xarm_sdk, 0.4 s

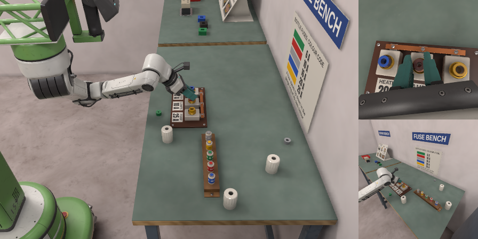R 767 264 66, 65 15 -75, 23 -97 0, 23. Base. Camera 722 -827 871, -1 76 -65, 100 -2 -4
arm.set_servo_cartesian([766.8, 264.3, 65.8, 179.7, -41.8, 13.2])
arm.set_gripper_position(206)
base.move(0.0, 0.0, 0.0)

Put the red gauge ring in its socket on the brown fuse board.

arm.set_servo_cartesian([765.6, 264.4, 61.4, 179.8, -47.2, 12.8])
arm.set_gripper_position(116)
